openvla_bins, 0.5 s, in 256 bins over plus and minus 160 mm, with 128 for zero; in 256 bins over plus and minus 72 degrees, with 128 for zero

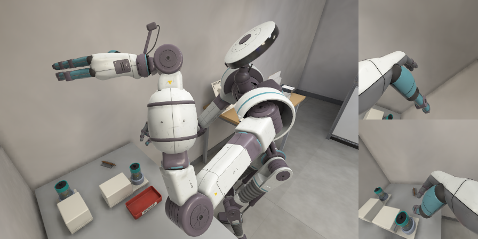R -196 119 1090, -50 87 -3, -69 -38 61, 14, tips 21 34 153, 23 82 155, 9 54 92. L -281 -162 561, -85 -12 51, 51 -41 76, 119, tips 21 14 152, 30 -130 154, 6 -130 154. Base. Camera 923, -2 -85 -53

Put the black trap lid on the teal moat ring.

done
